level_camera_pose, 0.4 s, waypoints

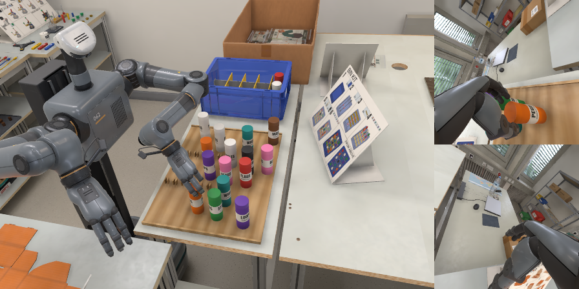R -303 667 531, 0 100 1, 63 1 -77, 96, tips 17 -13 122, 29 106 123, 6 107 125, -18 107 121. L -150 858 841, 30 94 16, -48 0 88, 54, tips 17 -11 124, 27 -82 125, 6 -82 125, -13 -40 66. Camera 1895, -5 63 77, 100 8 0
R424667383500600501563501423096t500500500i500500500m500500500r500500500 L462714460530594516452500588054t500500500i500500500m500500500r500500500

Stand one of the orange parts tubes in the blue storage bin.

L463719460530594516452500588054
